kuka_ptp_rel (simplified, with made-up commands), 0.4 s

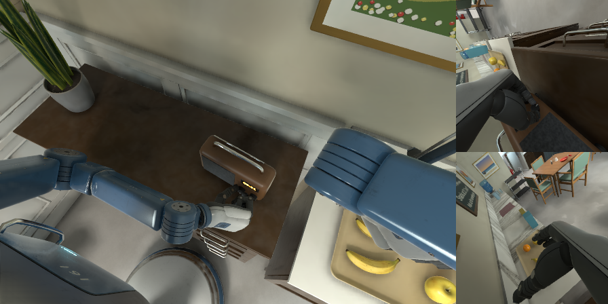R joints -24 125 21 143 71 -102 -131, 532 -511 1382, 75 -42 -52, -63 -70 -34, 136, tips 21 -16 175, 30 148 177, 6 149 178, -18 150 173, -40 147 146. L joints 31 17 -83 121 -7 -72 -40, 506 -161 1012, 89 4 -46, 17 90 41, 7, tips 21 -47 176, 22 -88 178, 9 -64 89, -14 -61 80, -31 -59 72. Torso joints 600. Camera 258 -222 1795, 42 18 -89, 42 -91 1

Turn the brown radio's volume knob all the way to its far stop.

R: PTP_REL {A1 -0.03, A2 0.07, A3 0.06, A4 0.00, A5 0.07, A6 -0.02, A7 0.05}
L: PTP_REL {A1 4.80, A2 -9.59, A3 -5.22, A4 -7.26, A5 1.89, A6 -20.23, A7 -10.69}
L: GRIP(0.0)
